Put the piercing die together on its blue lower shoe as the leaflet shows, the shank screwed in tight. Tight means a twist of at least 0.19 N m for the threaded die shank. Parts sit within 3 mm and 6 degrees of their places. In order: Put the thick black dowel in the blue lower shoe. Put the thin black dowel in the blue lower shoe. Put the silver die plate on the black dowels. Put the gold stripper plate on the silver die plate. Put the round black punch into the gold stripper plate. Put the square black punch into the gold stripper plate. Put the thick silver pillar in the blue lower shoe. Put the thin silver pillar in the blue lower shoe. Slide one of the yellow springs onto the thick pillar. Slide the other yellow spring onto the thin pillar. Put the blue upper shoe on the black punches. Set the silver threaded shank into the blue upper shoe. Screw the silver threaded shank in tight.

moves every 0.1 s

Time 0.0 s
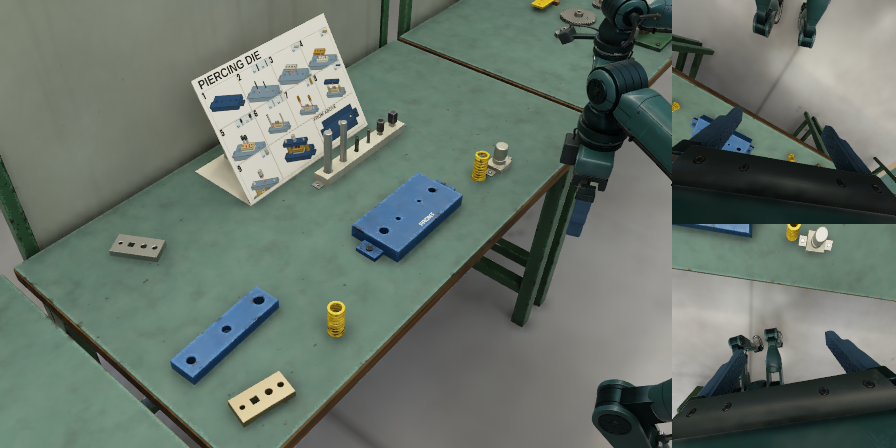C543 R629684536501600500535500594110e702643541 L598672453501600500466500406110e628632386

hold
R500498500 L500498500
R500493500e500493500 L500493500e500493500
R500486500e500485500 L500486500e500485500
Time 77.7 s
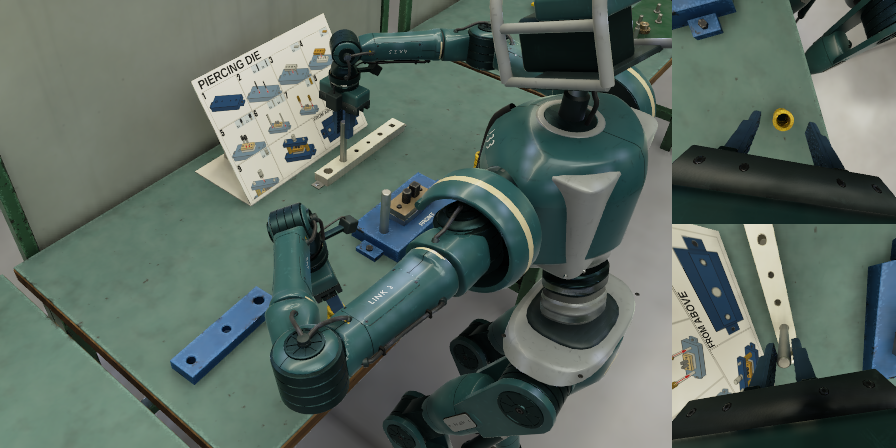C543 R508727578500600500576500435018e583672582 L504729454532594511533500406063e496667374

hold
hold
R500498500
R500488500
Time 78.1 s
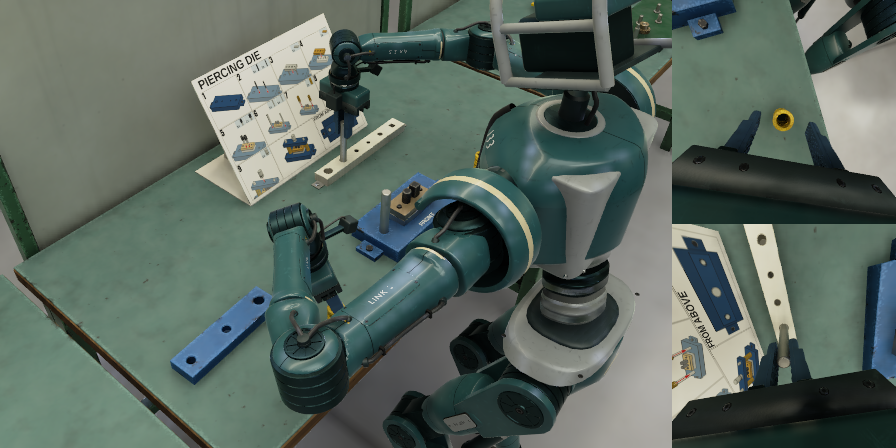C543 R508727578500600500576500435016e583672582 L504729454532594511533500406063e496667374

R503477498
R515474491
R527478482
R537483477
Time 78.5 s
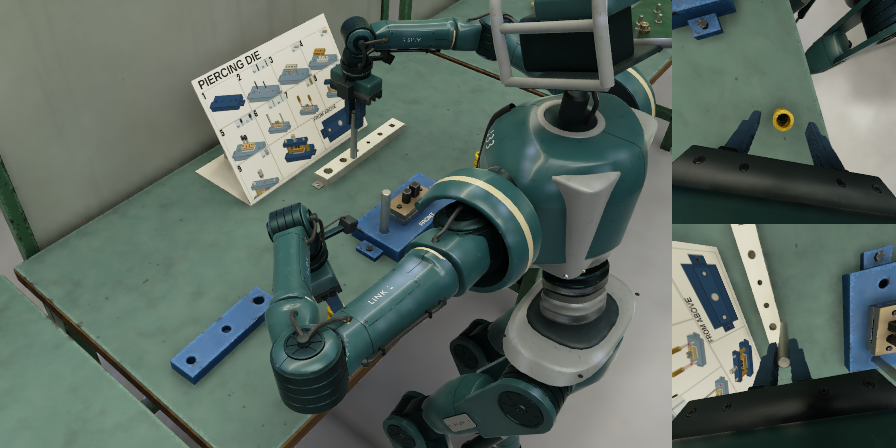C543 R515717573500600500576501435016e588668585 L504729454532594511533500406063e496667374

R542487474
R545489473
R545489472
R544489472
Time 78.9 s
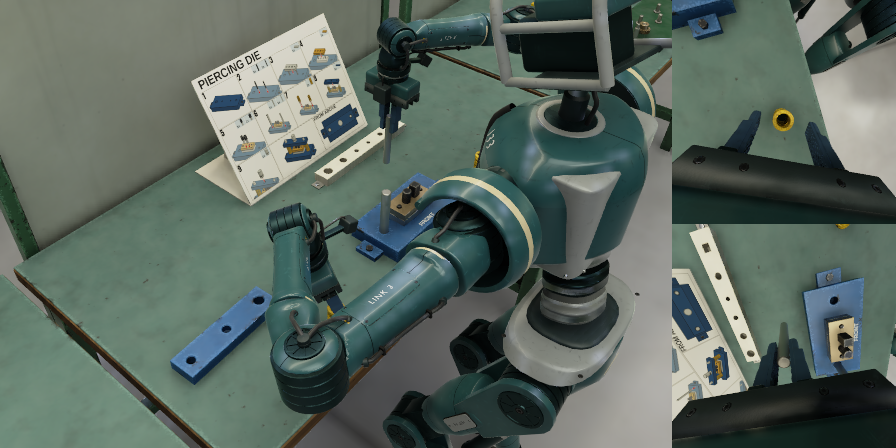C543 R535712561499600500576501435016e602667591 L504729454532594511533500406063e496667374

R544490472
R544493473
R543496474e523496505
R534504479e518498503
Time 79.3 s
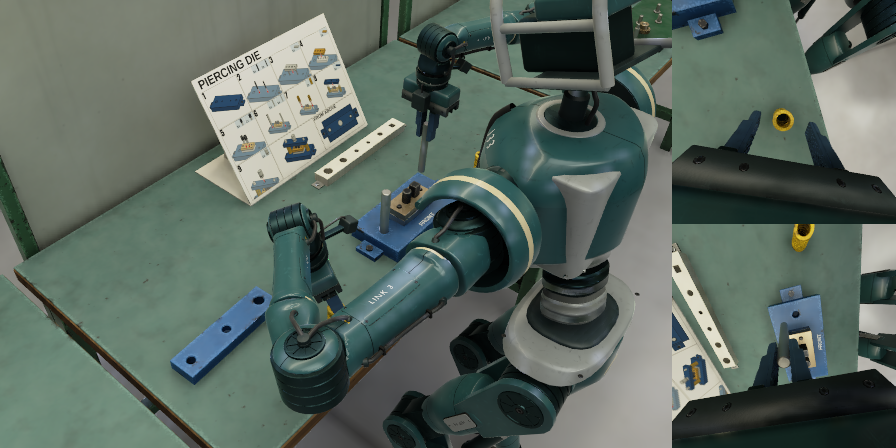C543 R553710550499600500576501435016e613666593 L504729454532594511533500406063e496667374

R523510485
R512509492
R504504497
hold
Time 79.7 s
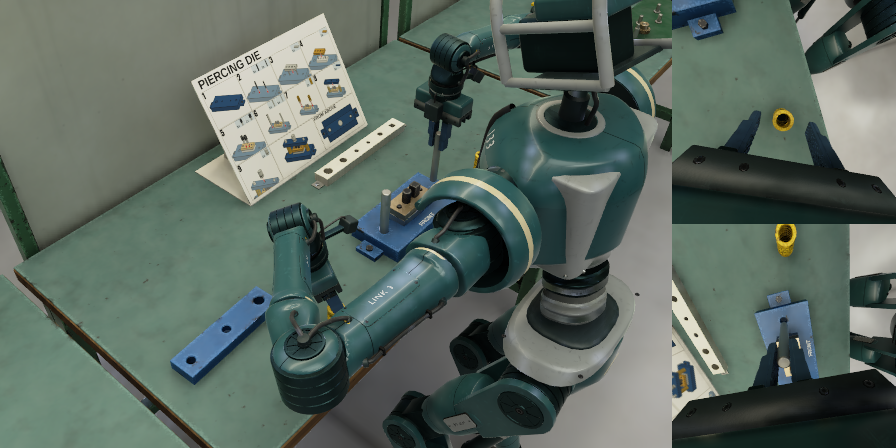C543 R557713547500600500576500435016e616667594 L504729454532594511533500406063e496667374

R500500500
hold
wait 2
R500505501
R501510502
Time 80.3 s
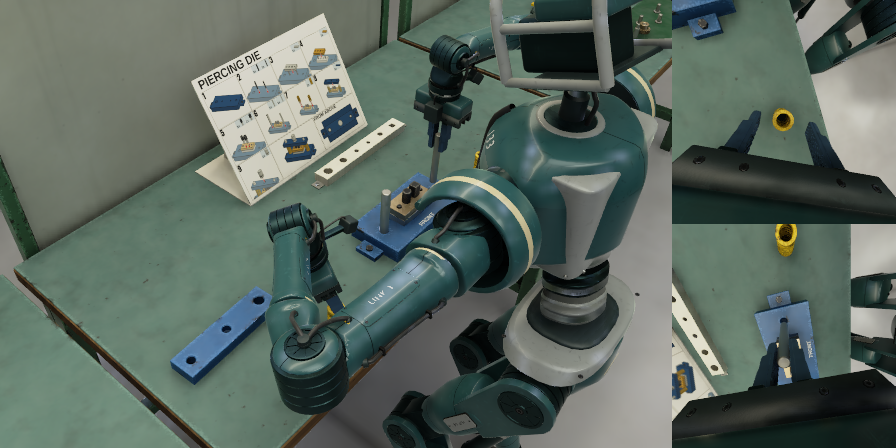C543 R557714547500600500576500435016e616667594 L504729454532594511533500406063e496667374

R501512502
R501511501
R500510500
R500509500
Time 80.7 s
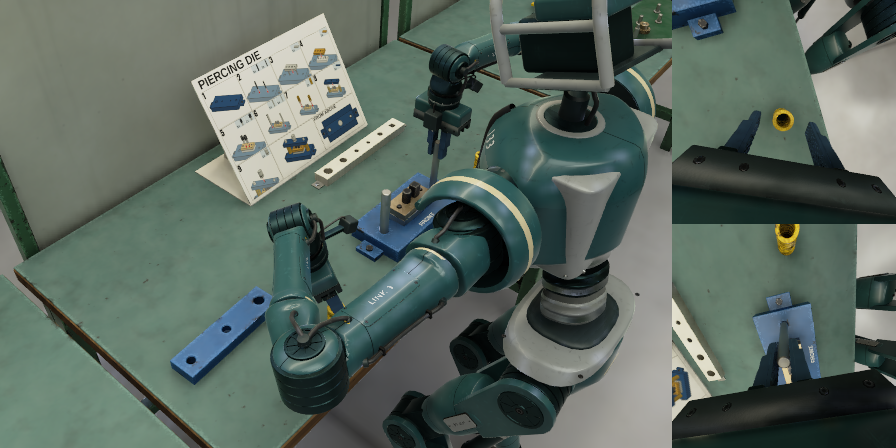C543 R558719548500600500576500435016e617670594 L504729454532594511533500406063e496667374

R500511500
R500512500
R500514500
R500513500
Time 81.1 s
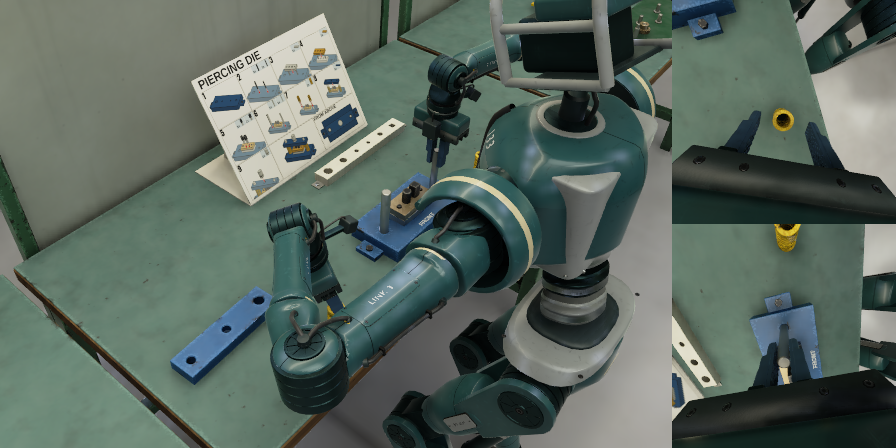C543 R558724548500600500576500435016e617673593 L504729454532594511533500406063e496667374

R500508500
hold
hold
R500503501500501500522
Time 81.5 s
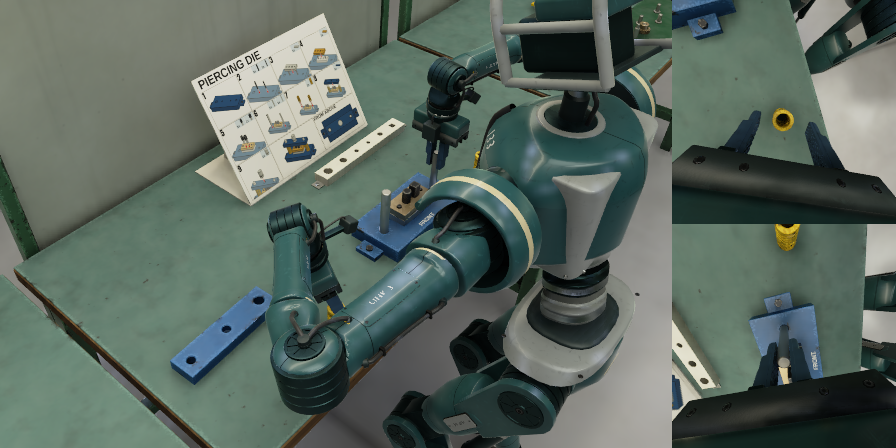C543 R558726547500600500576500435016e617673593 L504729454532594511533500406063e496667374

hold
hold
hold
R501498499
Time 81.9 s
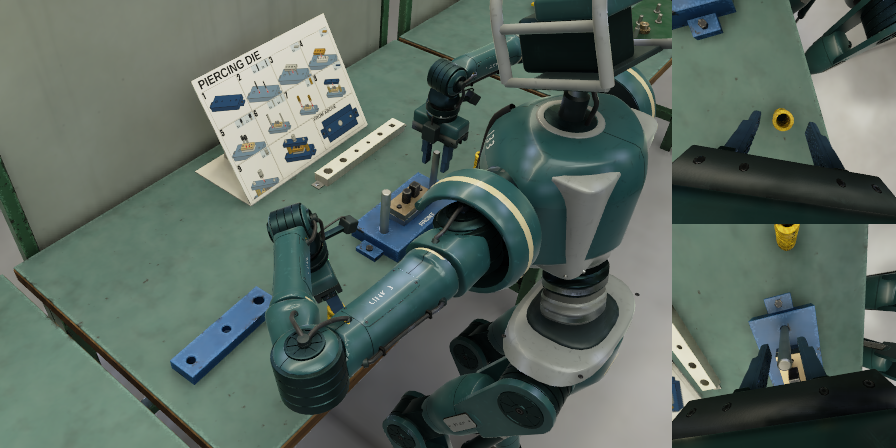C543 R558726548500600500575500434038e618674593 L504729454532594511533500406063e496667374

R501488499
R500478500500499500526
R502472502
R507474505
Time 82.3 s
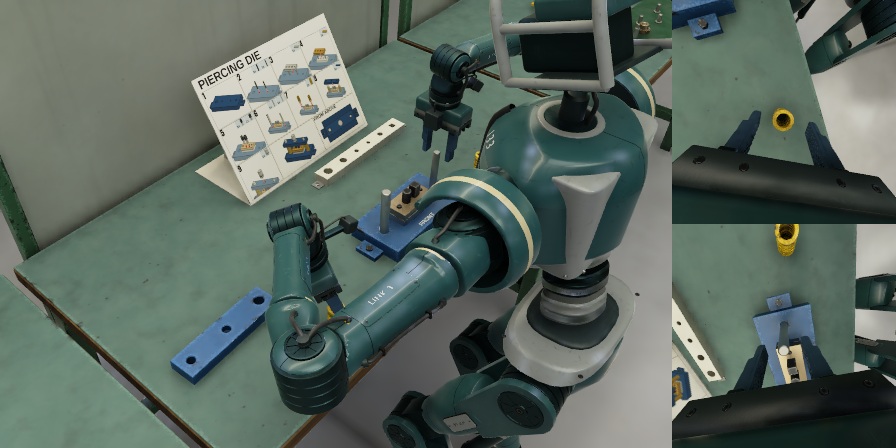C543 R558719548500600500576500435047e618670594 L504729454532594511533500406063e496667374

R520485514
R532500522
R538512526
R539518527
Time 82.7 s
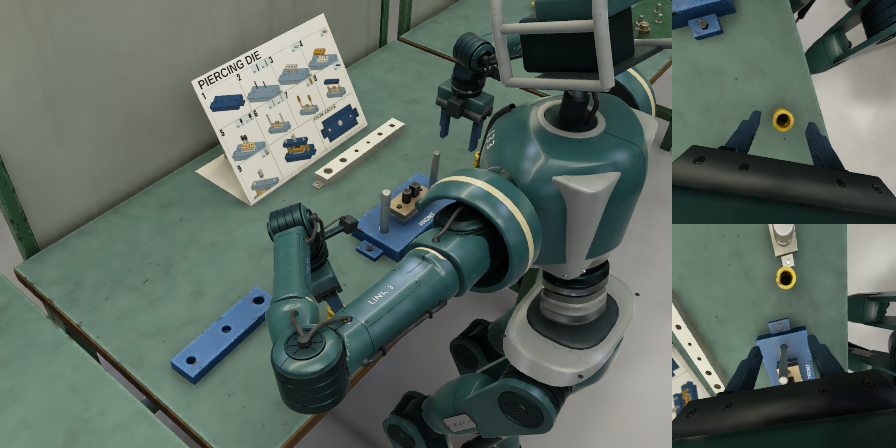C543 R572718557500600500576500435064e635669593 L504729454532594511533500406063e496667374

R538522526
R537523525
R529521519
R519517513
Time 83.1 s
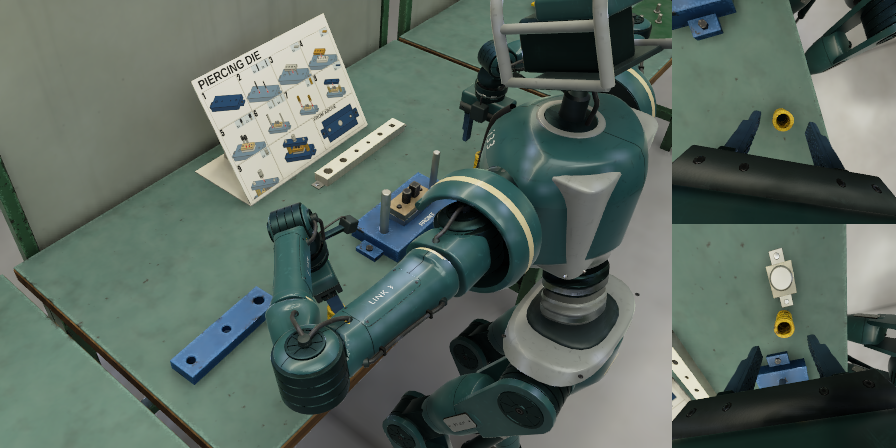C543 R586727567500600500576500435064e658669587 L504729454532594511533500406063e496667374

R509511507
R504505503
hold
hold
hold
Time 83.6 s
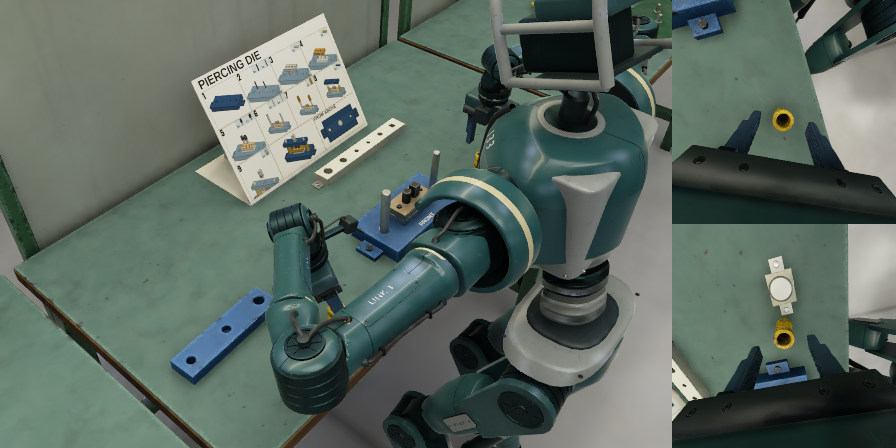C543 R588729568500600500576500435064e661669585 L504729454532594511533500406063e496667374

L502508501
L504515501
L504518501
L502519500
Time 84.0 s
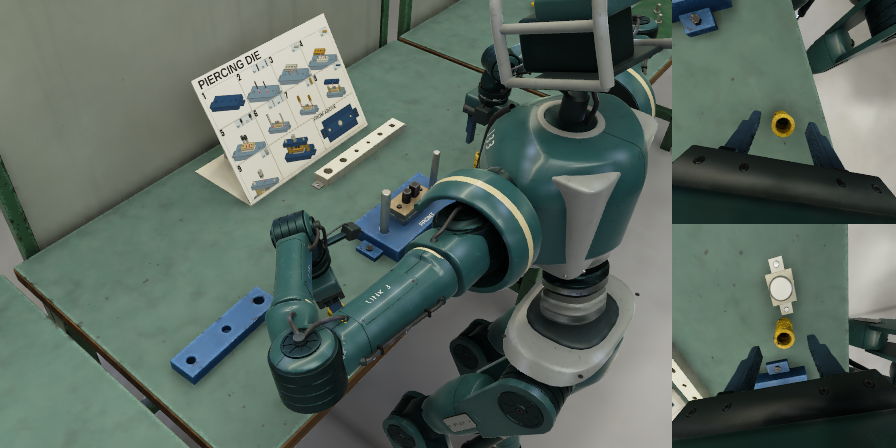C543 R588729568500600500576500435064e661669585 L505734455532594511533500406063e495668375

L500518500
L500516500
L500510500
hold
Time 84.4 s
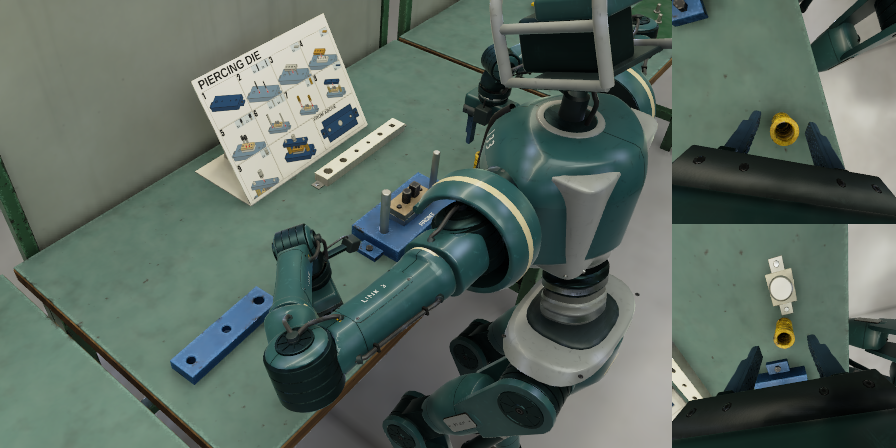C543 R587729568500600500576500435064e661669585 L505741455532594511533500406063e494669376

hold
L500499500500500500461
hold
hold
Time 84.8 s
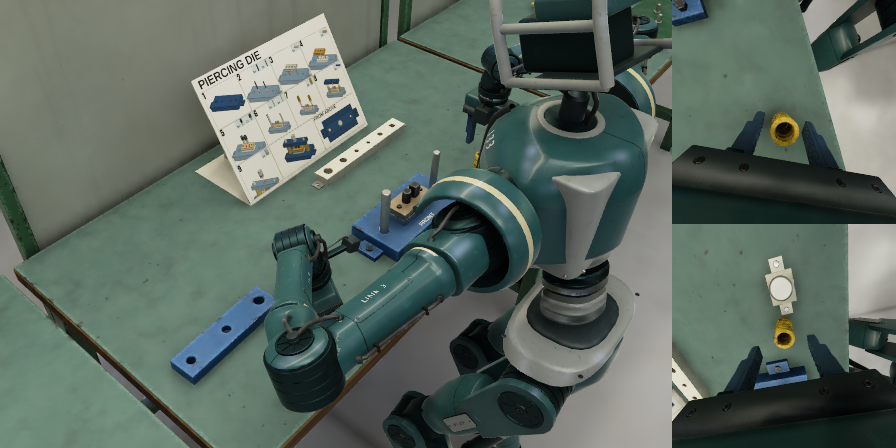C543 R587729568500600500576500435064e661669585 L505740455532594511533500406049e494669376

hold
hold
hold
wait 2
L500499501
